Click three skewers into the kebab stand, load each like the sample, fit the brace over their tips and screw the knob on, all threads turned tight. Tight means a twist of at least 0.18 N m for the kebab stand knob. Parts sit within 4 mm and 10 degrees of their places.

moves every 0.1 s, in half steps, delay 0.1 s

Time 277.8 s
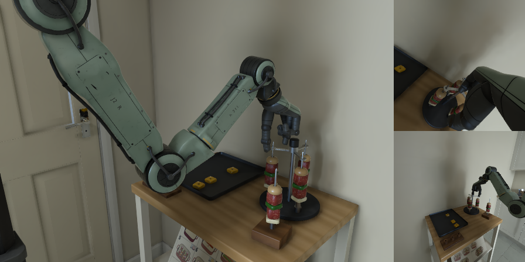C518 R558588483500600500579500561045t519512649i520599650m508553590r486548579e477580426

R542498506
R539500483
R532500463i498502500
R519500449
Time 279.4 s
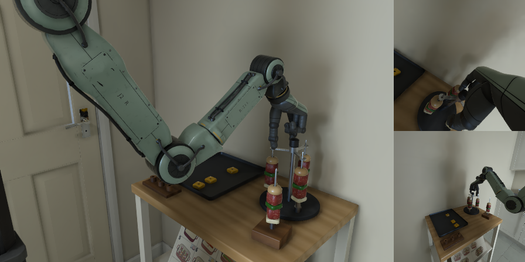C518 R566588484500600500579500562048t519512649i521604650m508553590r486548579e482577426

R494498447
R472498456i499491501
R455500483i501490501
R450500510
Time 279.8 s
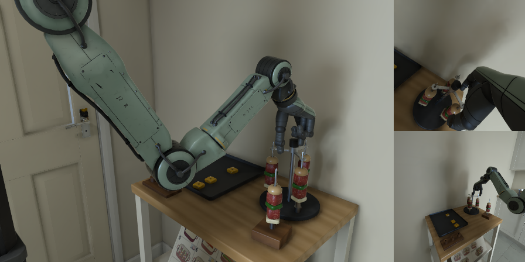C518 R564588474500600501580500561046t519512649i518601650m508553590r486548579e478580422

R465502535i501500500
R486502550
R514500545
R534500531i500501500
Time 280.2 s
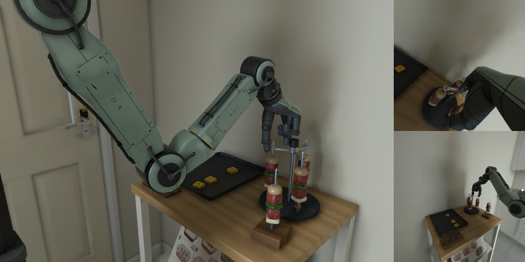C518 R558588483500600500579500561046t519512649i519600650m508553590r486548579e477580426

R542498506
R541498483
R532498463i498503499
R517498449
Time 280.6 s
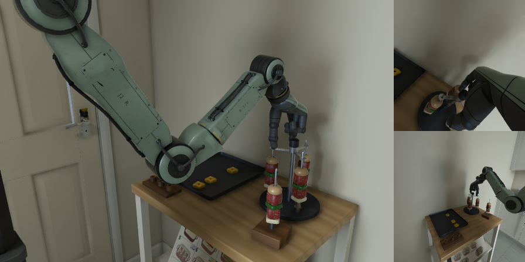C518 R566588484500600500579500562048t519512649i521604650m508553590r486548579e483577426

R494498447i498494500
R474498456i499490500
R455500483i501490501
R450500510
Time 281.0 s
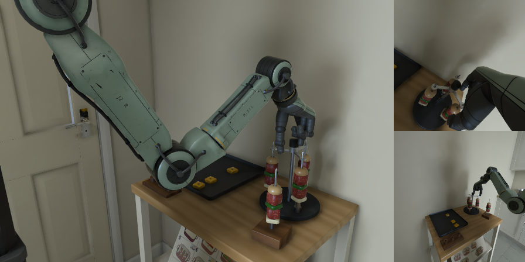C518 R564588474500600501580500561046t519512649i518601650m508553590r486548579e478580422

R464502536i501500500
R486502550i500502500
R514500545i500503500
R534498531
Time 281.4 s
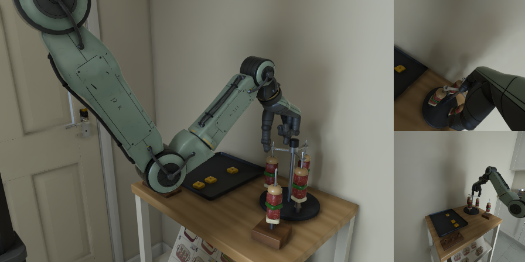C518 R558588483500600500579500561046t519512649i519599650m508553590r486548579e477580426

R542498506
R541500483i500502500
R532500463i499502500
R517500449
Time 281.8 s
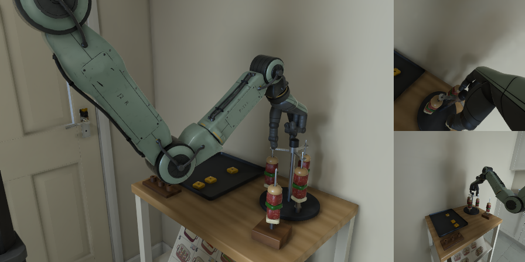C518 R566588484500600500579500562048t519512649i521604650m508553590r486548579e482577426

R494498447i498494500
R471498458i498490500
R455498483i500489500
R451500508i501493500
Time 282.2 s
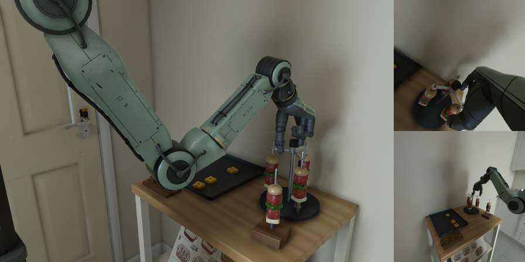C518 R564588475500600501580500561046t519512649i518601650m508553590r486548579e478580422

R465502535i501500500
R485502552i501503500
R513500547
R534500531
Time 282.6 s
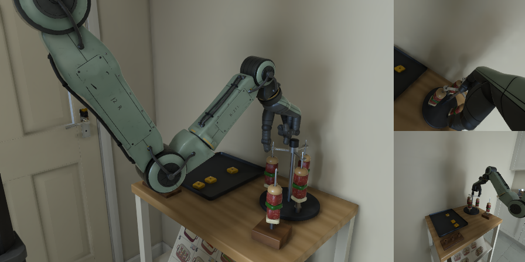C518 R558588483500600500579500561046t519512649i519600650m508553590r486548579e477580426

R542498506
R539498483
R530500462
R517498449i497498500
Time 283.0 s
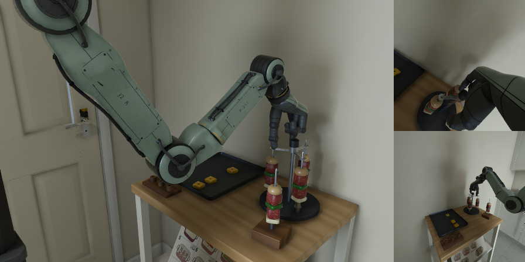C518 R566588484499600500579500562048t519512649i521604650m508553590r486548579e482577426

R494498447
R474498456i498489501
R455498481i501489501
R451500508
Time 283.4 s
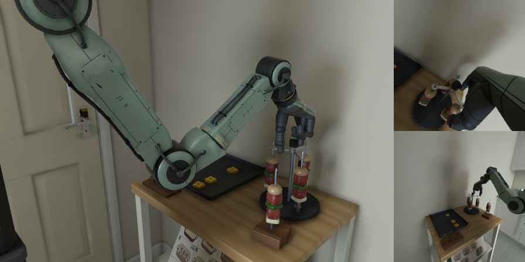C518 R565588474500600501580500561046t519512649i518600650m508553590r486548579e479580422

R464502536i501501500
R485502552
R511502546
R534500531i500502500
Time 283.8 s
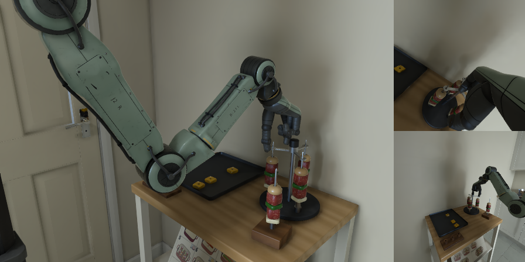C518 R558588483500600500579500561046t519512649i519599650m508553590r486548579e477580426

R542498506
R541498485
R527498482
hold
